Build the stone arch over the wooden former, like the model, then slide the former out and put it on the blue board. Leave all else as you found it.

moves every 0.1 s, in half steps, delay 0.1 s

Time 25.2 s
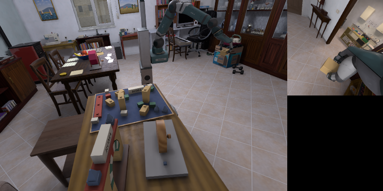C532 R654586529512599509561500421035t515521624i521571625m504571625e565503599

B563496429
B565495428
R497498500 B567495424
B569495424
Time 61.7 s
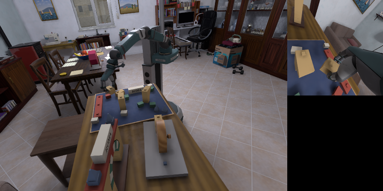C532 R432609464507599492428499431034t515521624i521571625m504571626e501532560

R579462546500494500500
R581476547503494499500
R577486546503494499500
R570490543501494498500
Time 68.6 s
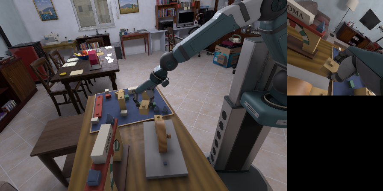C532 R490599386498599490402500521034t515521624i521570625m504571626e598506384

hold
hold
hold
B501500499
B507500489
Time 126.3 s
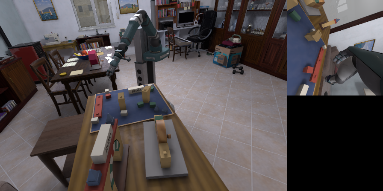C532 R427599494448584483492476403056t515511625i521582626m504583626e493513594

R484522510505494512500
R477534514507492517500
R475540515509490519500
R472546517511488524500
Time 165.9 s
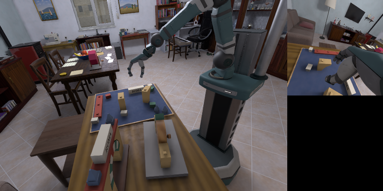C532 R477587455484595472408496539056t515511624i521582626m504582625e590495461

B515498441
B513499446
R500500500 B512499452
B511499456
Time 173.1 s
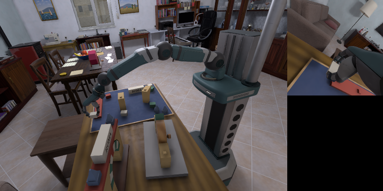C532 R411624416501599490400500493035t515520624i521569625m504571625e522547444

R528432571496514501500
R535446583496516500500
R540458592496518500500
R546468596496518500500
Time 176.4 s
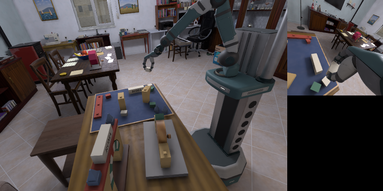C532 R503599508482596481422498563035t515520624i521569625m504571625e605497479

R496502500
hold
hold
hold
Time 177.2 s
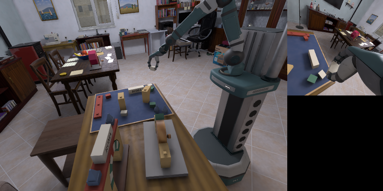C532 R507599510482596481422498563035t515520624i521569625m504571625e608497480

R506464528495514504500
R507456532493516505500
R506456533493516505500
R504462529495514504500
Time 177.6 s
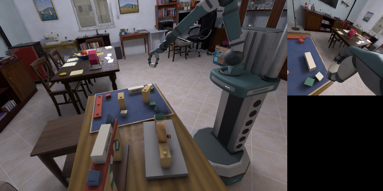C532 R508592515477595479429499570035t515520624i521569625m504571625e612496479

R506472524496510502500
R504484514498506501500t502516497
hold
hold
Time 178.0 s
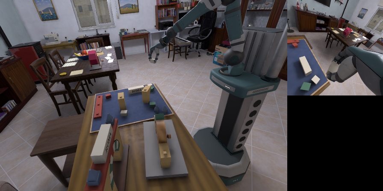C532 R509586519474594478434499575035t515520624i521569625m504571625e614495479

hold
B500500502
B500500508
B500500518
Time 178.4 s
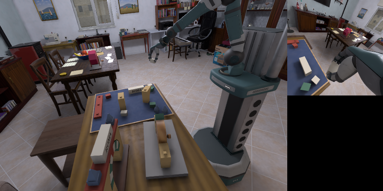C532 R509587518474594478433499574035t515520624i521569625m504571625e614495479

B501500528
B501500537
R499500498 B501500546
B500500554
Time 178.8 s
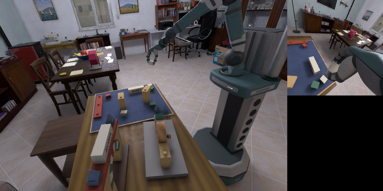C532 R505587505477594476427499568035t515520624i521569625m504571625e613495476

B501500561
R499500498500500500500 B501500566
R500500498 B501500571
B501500575
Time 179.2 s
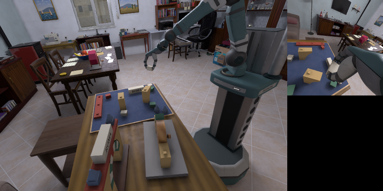C532 R501587477482594472415499553035t515520624i521569625m504571625e613495470

B501500579
B501500580
B501500581
B502500581
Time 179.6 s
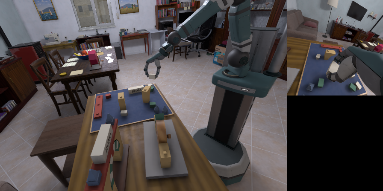C532 R504587442489594468405499531035t515520624i521569625m504571625e615495461

B502500579
B501500576
B501500572
B501500567
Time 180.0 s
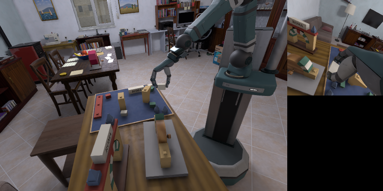C532 R517587405498594466400499505035t515520624i521569625m504571625e619495452

B501500561
B501500554
B501500546
R500500500 B501500537
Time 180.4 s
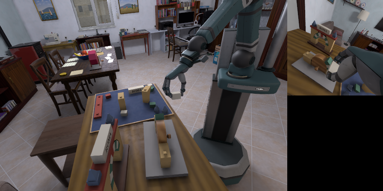C532 R529587385503594466400499490035t515520624i521569625m504571625e622495448

B500500529
R499500502 B500500519
B500500510
hold
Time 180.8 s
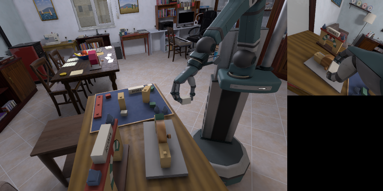C532 R536587376505594467402499482035t515520624i521569625m504571625e624495445

hold
R500498500
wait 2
R496500499
R481502496498504499500
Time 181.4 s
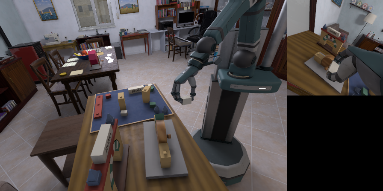C532 R536587376505594467402499482035t515520624i521569625m504571625e624495445

R461504490497506498500
R440506488496510499500
R426506488493512500500
R419508487493514500500
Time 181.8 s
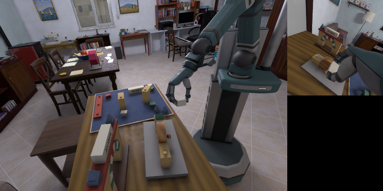C532 R528587374505593465401500487035t515520624i521569625m504571625e619497442

R416512488494514498500
R427522493494512498500
R446534497496510499500
R470544501
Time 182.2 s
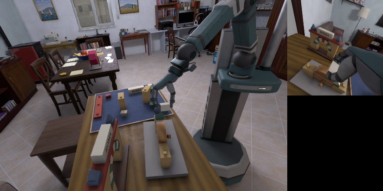C532 R509591371502591460400501497035t515520624i521569625m504571625e604505435

R488548504499502502500
R497542505
R501532506
R499516504t501516497i500490498m501495498
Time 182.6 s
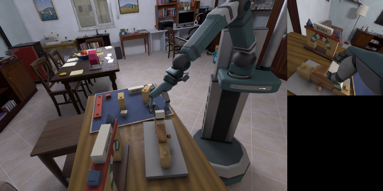C532 R506600371501591459400501499035t515520624i521569625m504571625e601508434

R501504503
hold
hold
R500504500
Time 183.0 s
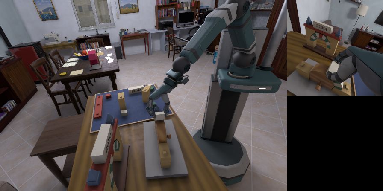C532 R507602372501591459400501499035t515520624i521570626m505571625e600508434

R502508501499502502500
R502510501
R502508501
R502508501500500500500
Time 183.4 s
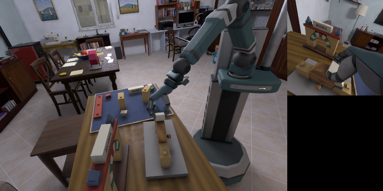C532 R507604372500591458400500499035t515520624i521569626m505571625e600508433

R500506500
R500504500
hold
hold
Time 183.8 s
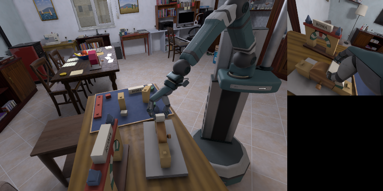C532 R507605372500591458400500499035t515520624i521569626m505571625e599509433

Rt501508499i499495499m500497499
Rt499500500i500499500m500499500
Rt500498500i500502500m500502500
Rt500496500i500504500m500504500
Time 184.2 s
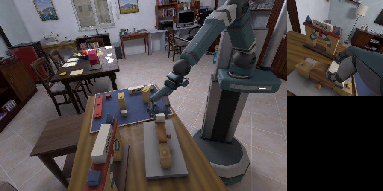C532 R507605372500591458400500499037t515519625i521570626m505571625e599509433

Rt500491500i500513500m500511500
Rt500491500m500510500
Rt500495500
Rt500499500i500502499
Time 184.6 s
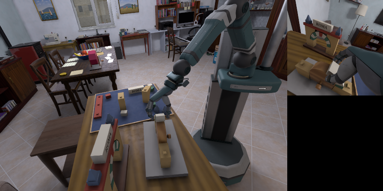C532 R507605372500591458400500499057t515510625i521583626m505582625e599509433

hold
Rt500501500
R500492500
R500476500
R499456504
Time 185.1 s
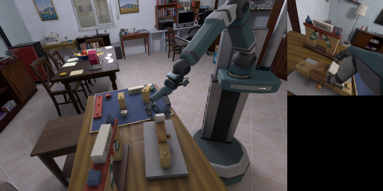C532 R507603372500591458400500499056t515511625i521582625m505583625e600508434

R496442509503498502500
R490442525507494507500
R484454547514490515500
R481472567520486521500
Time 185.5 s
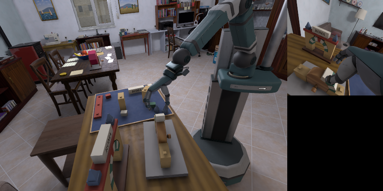C532 R505592376498592462400496496056t515511625i521582625m505583625e603505436

R478488574523484523500
R478500577524484522500
R480506578525486520500
R481506580525486520500
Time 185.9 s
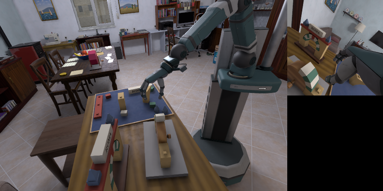C532 R500590393486596477403482483056t515511625i521582625m505583625e606502442

R483506581528486519500
R486506580528488519500
R487508579528488519500
R489508580529488518500
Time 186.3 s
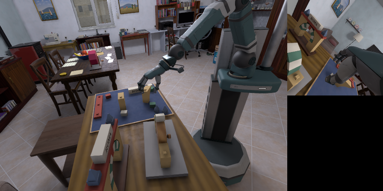C532 R497592410473596495409472469056t515511625i521582625m505583625e607501446

R490506581530490516500
R491506579530490516500
R494508579530492516500
R496508575531492514500
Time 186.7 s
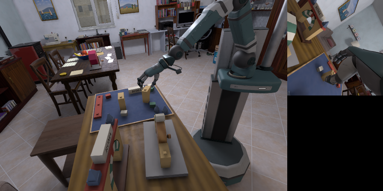C532 R494593427460591513416470455056t515511625i521582625m505583625e607500450

R499508572530492513500
R499506565526494511500
R501506559525496510500
R502506550522496508500
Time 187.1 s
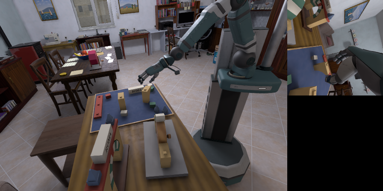C532 R494594444450581531422473444056t515511625i521582625m505583625e608500454

R502504543517498507500
R502504536515498506500
R501504530514498505500
R501502520509498501500
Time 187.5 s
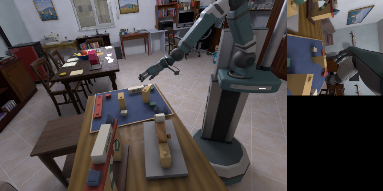C532 R494595451446575538424476440056t515511625i521582625m505583625e607500455

R502500508504500501500
hold
hold
hold
B497500502
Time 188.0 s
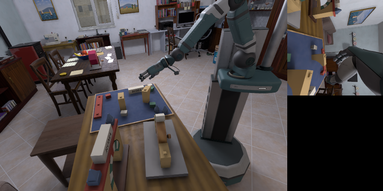C532 R494595453445573540424478438056t515511625i521582625m505583625e607500456

R500500500 B487500508
B474500517
B461499525
B450499531
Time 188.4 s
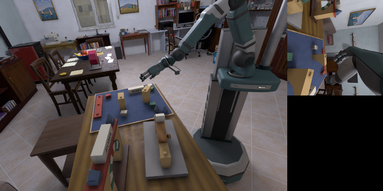C532 R497595455444573539426478436056t515511625i521582625m505583625e611500464

R501500498 B443498534
B439498537
R500500500500500500500 B440498536
B443498534
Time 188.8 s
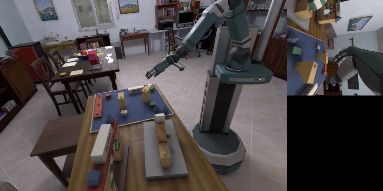C532 R506595463440574532434478429056t515511625i521582625m505583625e619500485

B449498531
B458499525
B470499517
R499500499 B484500509
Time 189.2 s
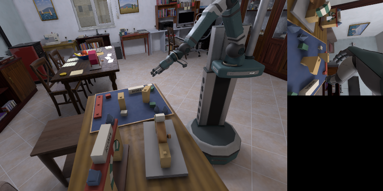C532 R512595471438574527440477423056t515511625i521582625m505583625e622500498

hold
hold
hold
hold
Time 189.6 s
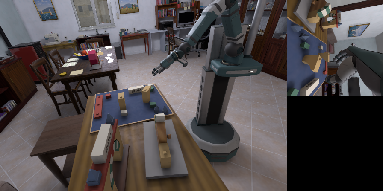C532 R513595472438573527441478423056t515511625i521582625m505583625e623500501

hold
hold
R494514511505500503500
R490528525511498506500
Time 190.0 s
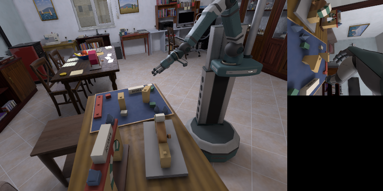C532 R513595472438574527441478423056t515511625i521582625m505583625e623500501

R485540535516498509500
R482548540519496512500
R482558549523496514500
R481562554526496514500
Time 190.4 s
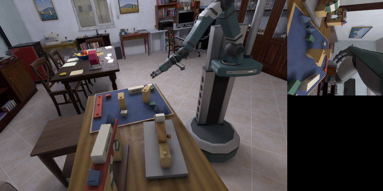C532 R509604480431564534444484419056t515511625i521582625m505583625e613505501

R481560554526498514500
R483556550525498513500
R488552543522498510500
R491550538518500508500
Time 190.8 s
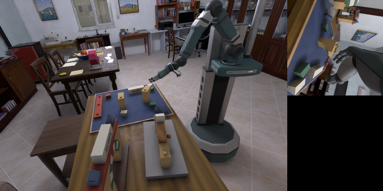C532 R506615490426551543447493416056t515511625i521582625m505583625e604512502

R493546528514500506500
R496542520510500505500
R498536510
R498528504
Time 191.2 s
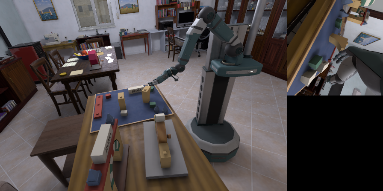C532 R504625497423543547447500415056t515511625i521582625m505583625e595519503

R500516500
hold
hold
hold
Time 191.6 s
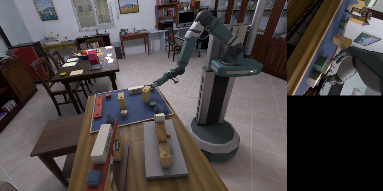C532 R504629497423542548447500415056t515511625i521582625m505583625e593522503

R500516500503498503500
R500534503504498504500
R499540501
R500536500501500501500
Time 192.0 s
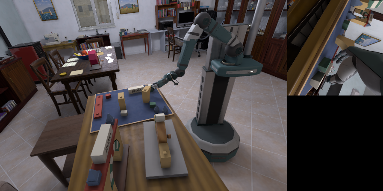C532 R504634498422540548448500415056t515511625i521582625m505583625e590525502

R501530499
R500524500
R500514500
hold
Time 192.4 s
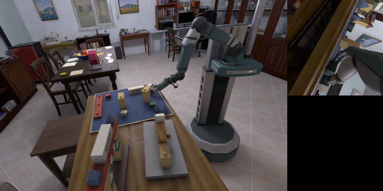C532 R504640498422539548448500415056t515511625i521582625m505583625e586531502

hold
Rt501505500i500495500m500495500
hold
Ri500495500
Rt500504500i500495500m500495500
